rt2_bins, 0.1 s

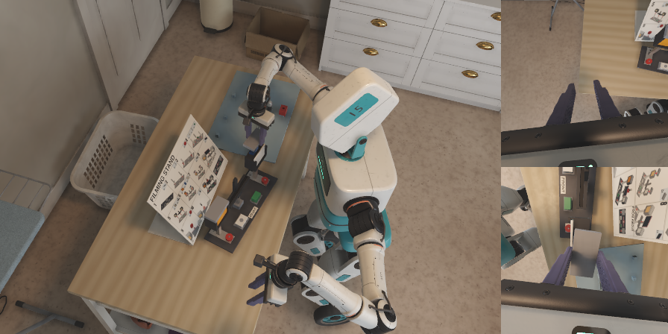R 351 -232 252, 0 -1 -100, 78 -63 1, 49. L 429 428 381, 43 -8 -90, -20 -98 -1, 39. Base. Camera 507 923 1780, -7 -56 -83, -100 10 2

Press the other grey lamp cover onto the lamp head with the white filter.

0 128 132 121 128 128 131 177 128 128 128 128 128 128 178 128 128 128
